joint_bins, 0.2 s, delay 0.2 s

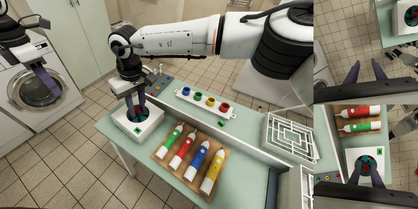R joints 103 -9 -107 67 -70 78 30, 457 100 928, 0 0 -100, -66 75 0, 33. L joints 122 62 -118 90 104 -90 -12, 475 400 1004, 0 0 -100, -59 -81 0, 45. Torso joints 355. Base. Camera 148 5 1321, 66 4 -75, 7 -100 0

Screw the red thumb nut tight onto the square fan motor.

125 129 131 128 124 130 43 66 128 128 128 128 128 129 128 90 129 128 128 128
